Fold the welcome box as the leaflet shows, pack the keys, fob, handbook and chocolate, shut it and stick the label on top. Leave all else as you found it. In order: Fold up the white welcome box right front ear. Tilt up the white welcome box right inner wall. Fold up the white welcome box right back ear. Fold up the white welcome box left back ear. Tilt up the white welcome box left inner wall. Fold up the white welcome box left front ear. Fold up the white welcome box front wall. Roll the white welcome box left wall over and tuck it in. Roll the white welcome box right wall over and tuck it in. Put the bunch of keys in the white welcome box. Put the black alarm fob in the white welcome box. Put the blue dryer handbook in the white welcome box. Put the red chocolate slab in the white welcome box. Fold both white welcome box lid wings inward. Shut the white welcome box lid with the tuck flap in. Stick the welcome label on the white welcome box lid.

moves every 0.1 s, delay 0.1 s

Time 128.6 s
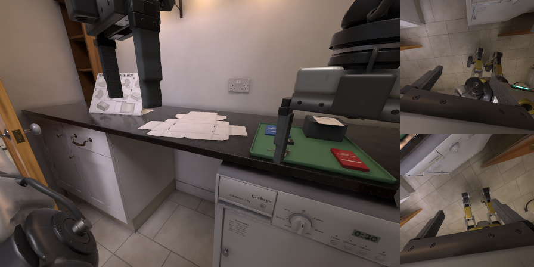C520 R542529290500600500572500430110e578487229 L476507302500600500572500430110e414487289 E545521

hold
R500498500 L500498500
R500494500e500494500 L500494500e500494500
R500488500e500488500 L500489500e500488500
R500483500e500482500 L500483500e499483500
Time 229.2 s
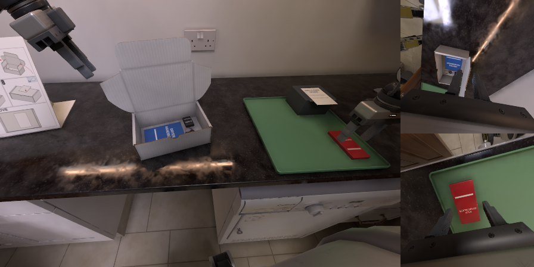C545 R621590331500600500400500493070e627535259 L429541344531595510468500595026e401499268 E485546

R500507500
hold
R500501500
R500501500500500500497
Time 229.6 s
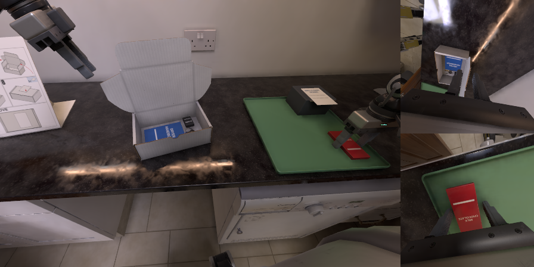C545 R622595330501600500400501493069e627535259 L429541344531595510468500595026e401499268 E485546

hold
R500501500500500500497
hold
R501501500500500500497
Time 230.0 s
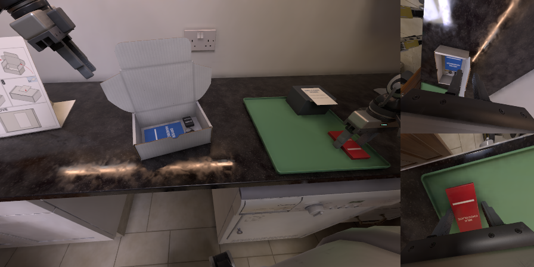C545 R621595330500600500400500493063e627535258 L429541344531595510468500595026e401499268 E485546

hold
R501500500500500499497
hold
R501501500500500500497
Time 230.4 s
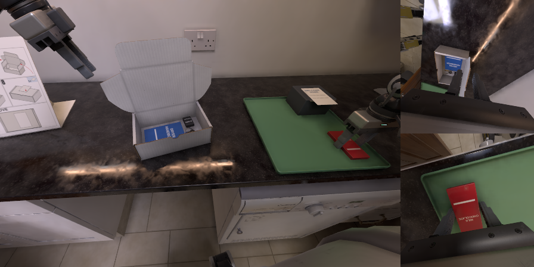C545 R621595330500600500400500493058e627535258 L429541344531595510468500595026e401499268 E485546

hold
R501501500500500499497
Re500503499
hold
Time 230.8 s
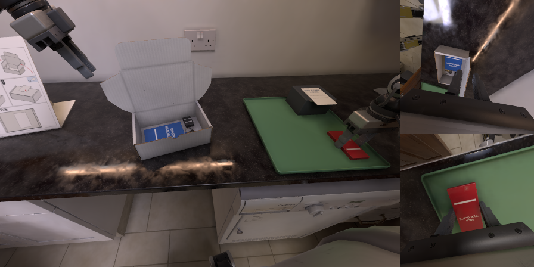C545 R621595330500600500400500493055e627535258 L429541344531595510468500595026e401499268 E485546

R501501500500500500496
R501501500500500500508
hold
hold
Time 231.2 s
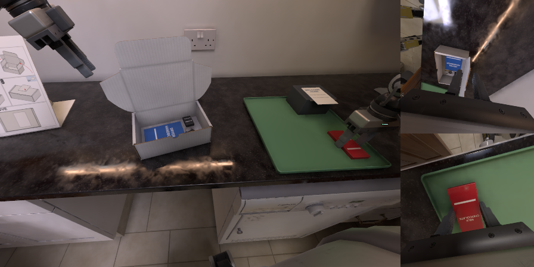C545 R621594330500600500400500493055e627535258 L429541344531595510468500595026e401499268 E485546

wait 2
R501483500
R500466500
R495458501500499500500
R490459502500496500500
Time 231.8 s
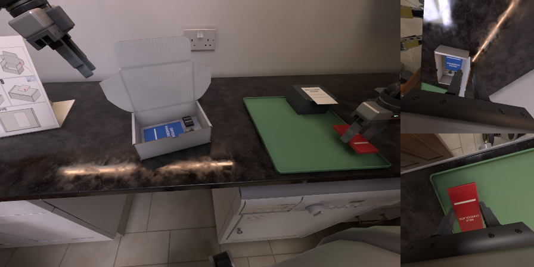C545 R621585330501600500400501492055e627535258 L429541344531595510468500595026e401499268 E485546

R480465504500486500500
R471474504499476500500
R464484505499472500500
R460493506500471500500
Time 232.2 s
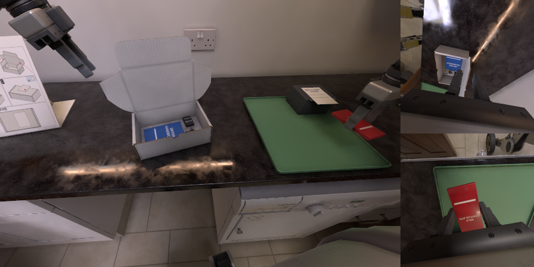C545 R614573331501600500404501473055e627533262 L429541344531595510468500595026e401499268 E485546

R459498506500471500500
R459499506500471500500
R458499506500471501500
R458500506500470501500
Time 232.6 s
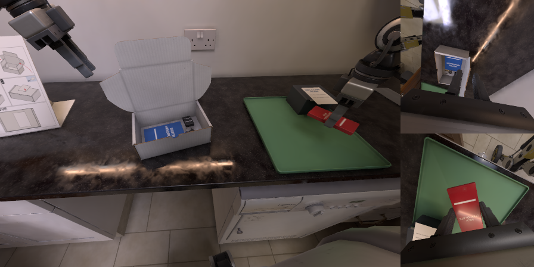C545 R594571334501600500427501431055e625529269 L429541344531595510468500595026e401499268 E485546

R458500506500470501500e491488522
R459500506500471500500e489485523
R459499506500471500500e487485525
R459499506500471500500
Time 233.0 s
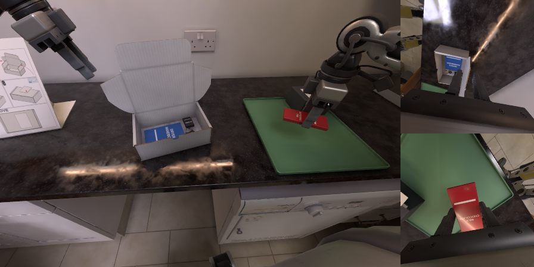C545 R576572336501600500464501407055e621526279 L429542344531595510468500595026e401500268 E485546

R458499506500471501500
R458499506500471501500
R459500506500471500500
R459500506500471500500
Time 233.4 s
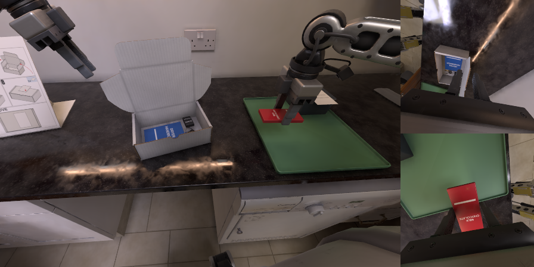C545 R558571339500600500507500400055e614520290 L429541344531595510468500595026e401499268 E485546

R459500506500471501500
R458499506500471501500e473489525
R459499506500471500500e471488524
R459499507501471500500
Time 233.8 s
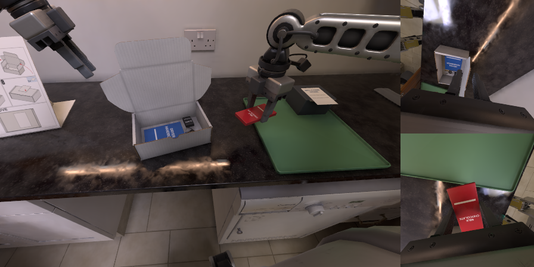C545 R543571341500600500544500410055e603515301 L429541344531595510468500595026e401499268 E485546

R459500506500471501500
R458499505500471501500
R458499504500471500500
R458500504501471500500
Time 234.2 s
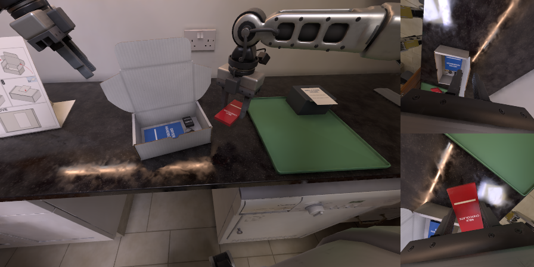C545 R523571343499600500581501441055e590513311 L429541344531595510468500595026e401499268 E485546

R459500502500471500500
R459500500500471500500
R459500498500471500500e464498510
R458500496500471501500e464498508
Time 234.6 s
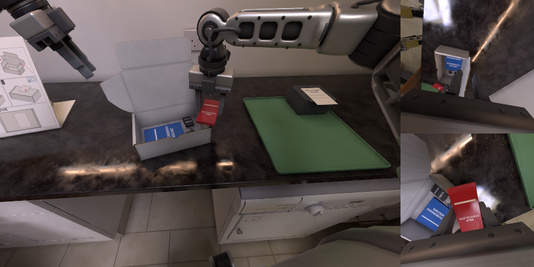C545 R507571344500600500597500475055e574513317 L429541344531595510468500595026e401499268 E485546

R458501495500471501500
R459501495500472500500
R459501494501477500500
R459500494501484501500
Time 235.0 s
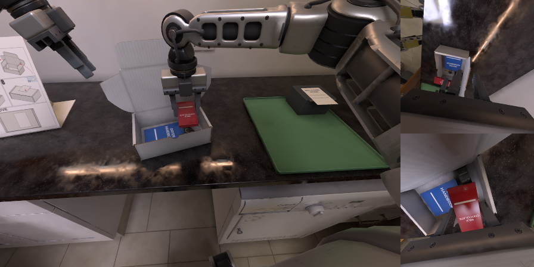C545 R487571341500600499598500522055e558513320 L429541344531595510468500595026e401499268 E485546

R459501494500491501500
R461501494
R475500496
hold
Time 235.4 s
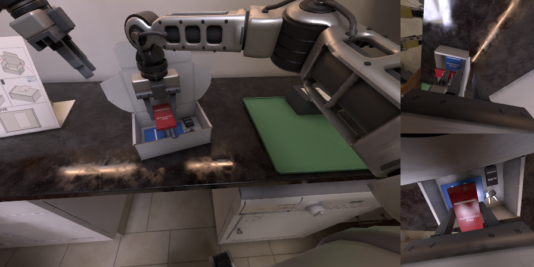C546 R470572339499600499594501533055e542515320 L429541344531595510468500595026e401499268 E485546

hold
hold
R497516504500501499500
R494532507
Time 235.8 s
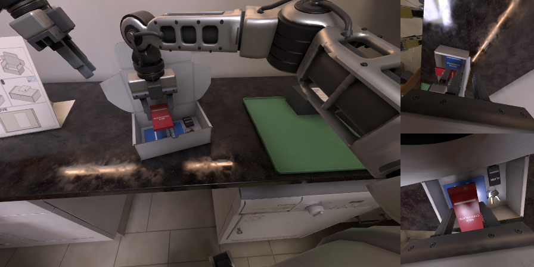C545 R470572339499600500594501533055e540515319 L429541344531595510468500595026e401499268 E485546

R495542505501500499500
R498541502
R500530500
R501517500500500500510
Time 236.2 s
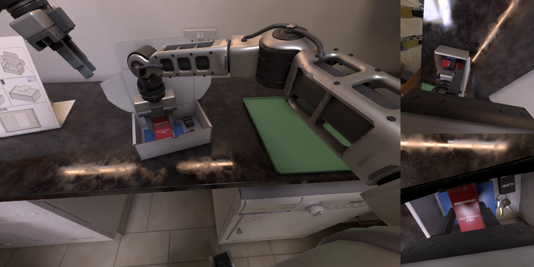C545 R468589340500600500595499533055e536523320 L429541344531595510468500595026e401499268 E485546

R500506500500500500509
hold
R500500500
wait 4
R501477499
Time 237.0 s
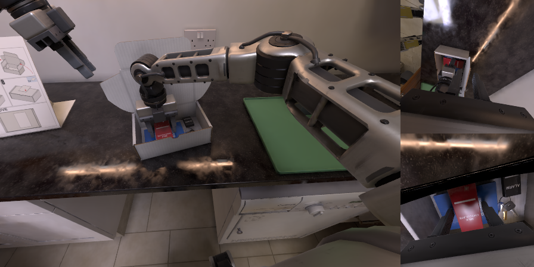C545 R468592341500600500595500533064e536525320 L429541344531595510468500595026e401499268 E485546

R501456498500500500496
R501451497e503473498
R503458496499500500497e504475497
R508461497
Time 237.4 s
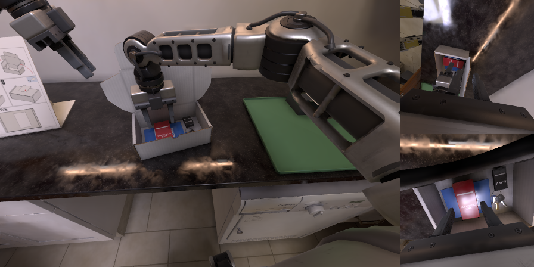C545 R468578340500600501595500533060e537518319 L429541344531595510468500595026e401499268 E485546

R513464499500501500496
R520467502500503500500
R525472505499506500496
R530477507497515501500
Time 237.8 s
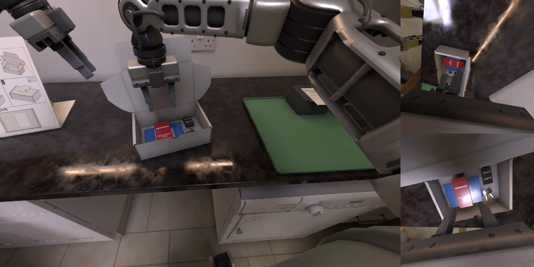C545 R474562339500600500595500531052e543510319 L429541344531595510468500595026e401499268 E485546

R532480507495524502496
R533481508495529503500
R533482509495529502497
R533482509494529502500
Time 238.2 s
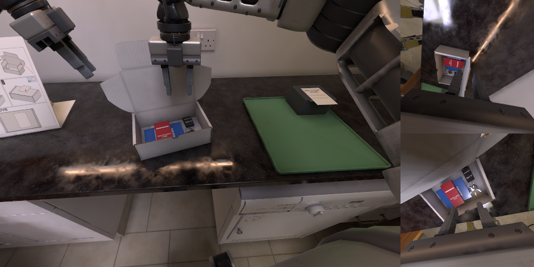C545 R487553343496600495600504500044e556506318 L429541344531595510468500595026e401499268 E485546

R533482509494529503496
R532483511495529503500
R530483514495529502496e522494493
R526486522495529502500e513494495
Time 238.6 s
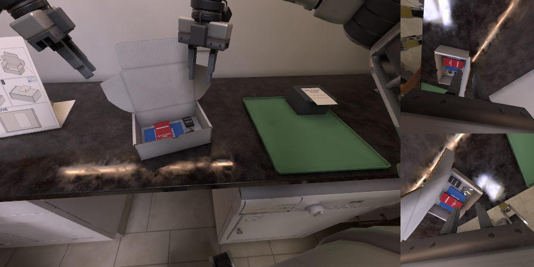C545 R501546347489599490591506458037e568505316 L429541344531595510468500595026e401499268 E485546

R520490529495529502496
R511496535495529502500
R504500538495528502496
R500502540495528503500
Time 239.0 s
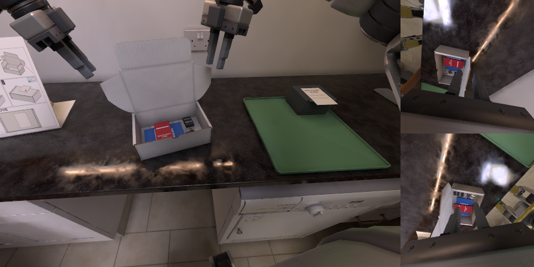C545 R510541359481598489564504423029e570504316 L429541344531595510468500595026e401499268 E485546

R498502538495527503500
R498502524497517501500
R498502508500506500500
R499501501
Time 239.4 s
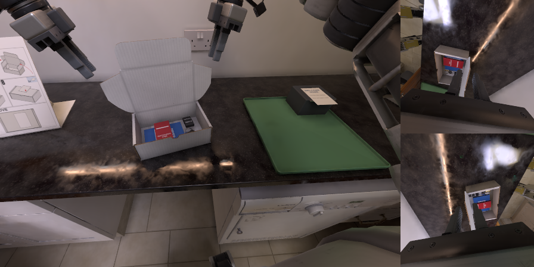C546 R510541373474596490533499406025e559506318 L429541344531595510468500595026e401499268 E485546

hold
hold
hold
hold
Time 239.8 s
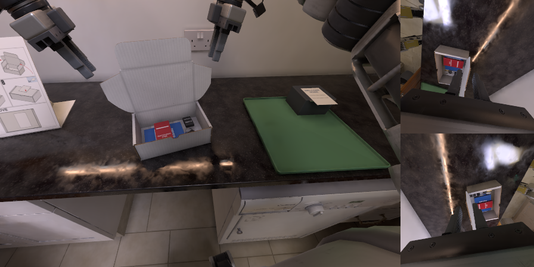C545 R509542373474596491532500405025e560506318 L429541344531595510468500595026e401499268 E485546

R497510499 L500511503
R495521498500500500497 L500523505500499500497
R495528499 L501532505
R497527499 L501533502
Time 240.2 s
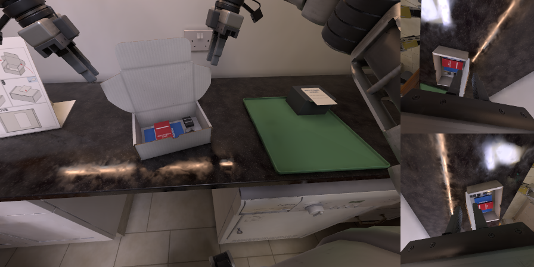C545 R508546373474596491532500405022e561508319 L429546345531595510468500595023e401502269 E485546

R499517499 L501522500
R500506500 L500508500
hold
R500500500500500500495 L500500500500500500495
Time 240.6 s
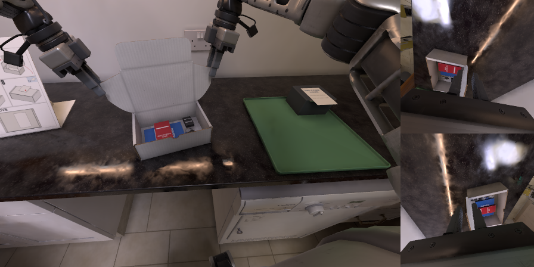C546 R507553372474596491532500405022e563511319 L430555346531595510467500594023e399505269 E485546

hold
R500500500500500500495 L500500500500500500495
hold
R500500500500500500496 L500500500500500500496
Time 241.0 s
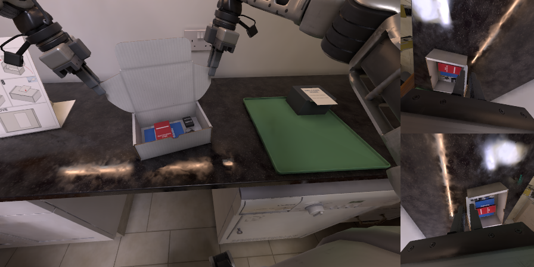C545 R507553373474596491532500405012e563511319 L430555346531595510467500594012e399505269 E485546

hold
R500500500500500500497 L500500500500500500497
hold
hold
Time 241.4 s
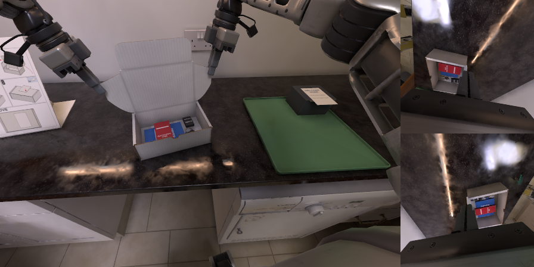C545 R507553373474596491532500405002e563511319 L430555346531595510467500594002e399505269 E485546

hold
R501500496500508500500 L502500496500492500500
R502500492500516500500 L504500492500484500500
R502500488500522500500 L506500489500478500500
R501500487500526500500e525490491 L508500488500474500500e491485482
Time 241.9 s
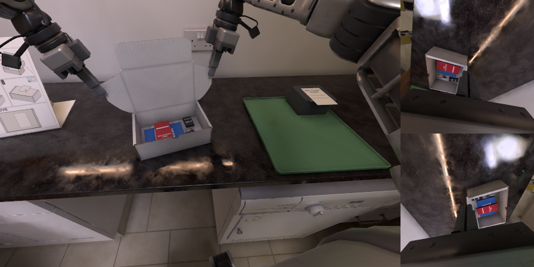C545 R508553371473596494521500402002e567510318 L430555344529595514457500590002e397504267 E485546

R499500485500529500500 L510500488500471500500e495482483
R498500484499531500500 L512500488500470500500e500481487
R496499485499531500500 L513499490500469500500e504480490
R494499486499530500500 L514499491500469500500e509479494
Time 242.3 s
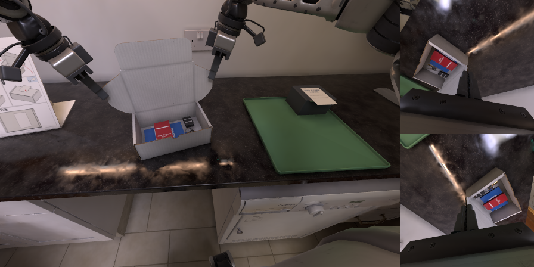C545 R508553365473596506480500402002e577506315 L434555339521595525424500565002e394497260 E485546

R492499486499530500500 L515499493500469500500e514478498
R491500486500531500500 L516500494500470500500e518479502
R490500486501531501500 L517501495501470500500e517485505
R489501486503530502500 L518502495504469501500e520486506
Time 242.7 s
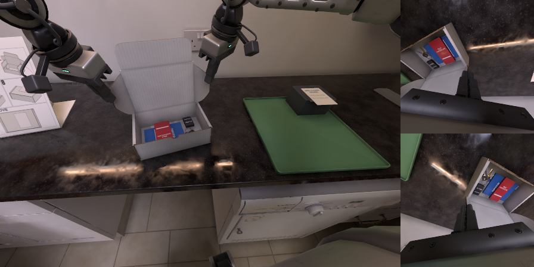C545 R505554359478596517439500421002e579502312 L440556336508594532403500525002e399488258 E485546

R488503486505529503500 L518504495506470501500e521487507
R489505485508528505500 L517505496509472501500e521488507
R491507485510525507500 L516508495512475501500e522489507
R493510485513521508500 L515510493515478501500e520493509
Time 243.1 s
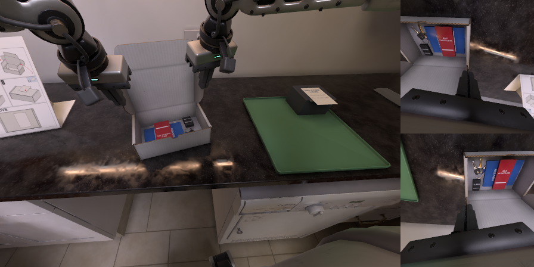C545 R502555354484594530414501450002e577496310 L447556334494592539401498487002e407483261 E485546

R496513485516515509500 L512513491518484502500e519494508
R499515486518509509500 L508515491519490504500e520495509
R501516487518504508500 L505516490519495505500e515503513
R503516489517501506500 L504516492518499505500e509512518
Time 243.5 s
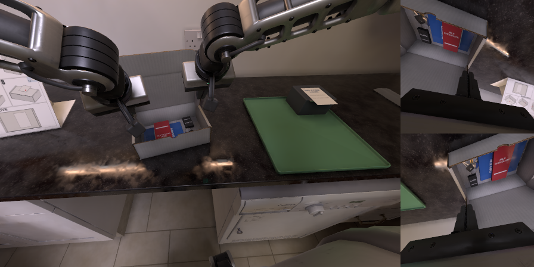C545 R500560347483580557403497476002e577492308 L453562330476577559409503459002e416480264 E485546

R503516492516500505500 L502515493516501505500e509516519
R503515493515498504500 L501515494515502506500e509520521
R504515495514496503500 L500514495513503507500e506525521
R504513496513496501500 L499512496511504507500e502526518
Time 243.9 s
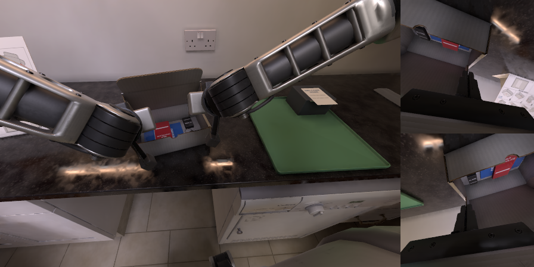C545 R501565343478564574403495475002e576497311 L454568327471560575408506460002e420486272 E485546

R502508498507497500500 L500507498506503505500e501517511
R500504499 L500502499
R500501500
hold
